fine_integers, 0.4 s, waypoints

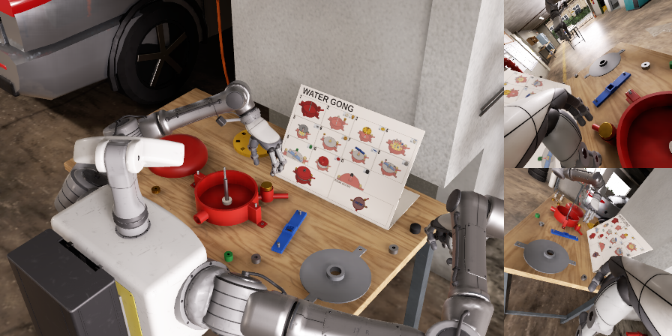R 613 -401 174, 0 1 -100, 39 92 0, 24, tips 15 23 122, 17 78 124, 7 47 80, -11 44 72. L 672 202 106, 0 1 -100, -7 100 1, 54, tips 13 -15 134, 26 -85 135, 6 -85 136, -11 -44 72. Base. Camera -431 -789 1273, 57 54 -62, 67 -74 -3
61349,-40112,17432,-6252,-30766,-86,2380,1511,2252,12181,1720,7822,12359,694,4681,8022,-1072,4390,7150,67172,20179,10613,-1149,31384,88,5414,1269,-1471,13407,2572,-8478,13536,600,-8531,13554,-1067,-4366,7180,0,0,0

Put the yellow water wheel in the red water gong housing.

61342,-40018,17394,-6251,-30770,-85,2382,1444,2247,12172,1720,7836,12363,695,4682,8032,-1070,4390,7160,72382,26625,12192,-9149,30042,60,4806,1357,-1809,13415,2576,-8277,13533,688,-8353,13559,-1066,-4366,7188,-17,6,2
